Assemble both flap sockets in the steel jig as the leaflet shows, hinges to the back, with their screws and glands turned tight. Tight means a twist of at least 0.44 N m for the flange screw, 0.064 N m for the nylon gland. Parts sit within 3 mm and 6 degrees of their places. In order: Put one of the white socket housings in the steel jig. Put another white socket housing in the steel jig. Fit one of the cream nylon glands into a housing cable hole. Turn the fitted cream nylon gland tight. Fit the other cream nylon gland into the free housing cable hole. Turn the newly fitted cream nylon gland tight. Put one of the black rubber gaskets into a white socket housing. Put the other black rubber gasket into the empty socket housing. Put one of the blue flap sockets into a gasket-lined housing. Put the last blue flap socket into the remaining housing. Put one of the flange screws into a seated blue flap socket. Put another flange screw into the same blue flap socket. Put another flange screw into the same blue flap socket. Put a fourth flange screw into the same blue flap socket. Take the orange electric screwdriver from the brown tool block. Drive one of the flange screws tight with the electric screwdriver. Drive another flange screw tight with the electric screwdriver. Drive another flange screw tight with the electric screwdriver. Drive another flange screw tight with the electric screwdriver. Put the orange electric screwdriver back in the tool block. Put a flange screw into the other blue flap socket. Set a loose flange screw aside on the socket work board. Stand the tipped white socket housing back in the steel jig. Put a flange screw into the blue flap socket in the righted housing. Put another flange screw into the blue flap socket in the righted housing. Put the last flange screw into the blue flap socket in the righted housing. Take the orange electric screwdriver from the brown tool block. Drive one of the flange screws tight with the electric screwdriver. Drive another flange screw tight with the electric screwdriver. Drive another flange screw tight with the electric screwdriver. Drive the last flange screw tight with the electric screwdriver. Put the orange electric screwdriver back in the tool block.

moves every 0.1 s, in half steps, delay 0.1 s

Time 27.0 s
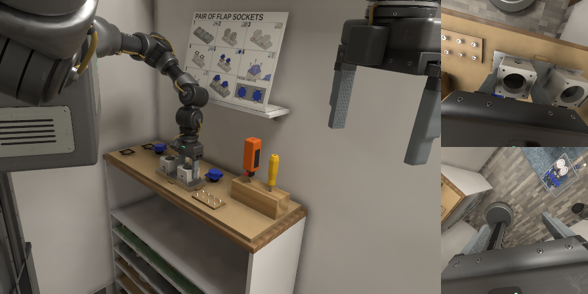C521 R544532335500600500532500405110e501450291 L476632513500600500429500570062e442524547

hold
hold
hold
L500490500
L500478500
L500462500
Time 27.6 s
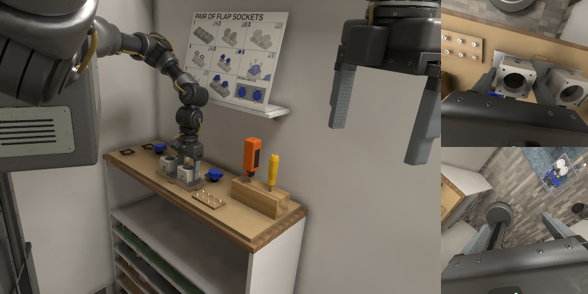C521 R544532335500600500532500405110e501450291 L476631513500600500429500570075e442524547

L498450501
L515444494500492486500
L541446488498482462500
L559450483495470445500
L566448485494460436460
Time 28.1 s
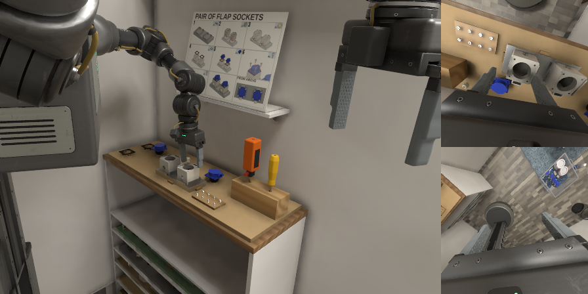C521 R544532335500600500532500405110e501450291 L481619512515599499424511564075e436519550

L564448489491452435500e425512519
L558448496488446438500
L548454503482442444500
L541460510477438447500
L532468517475436451500
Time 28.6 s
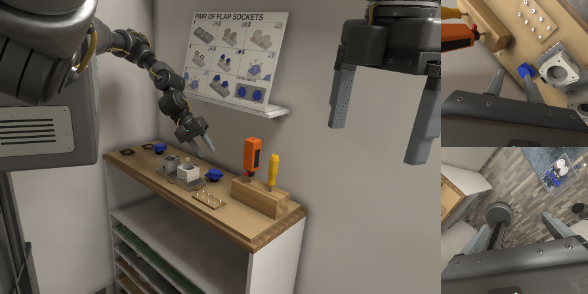C521 R544532335500600500532500405110e501450290 L494607510559581507421555527035e420522554

L522474524473434455500
L515480531471434459500
L508486536468432462500
L503494539466432465500e499568481
L498500543464432467500e510574476
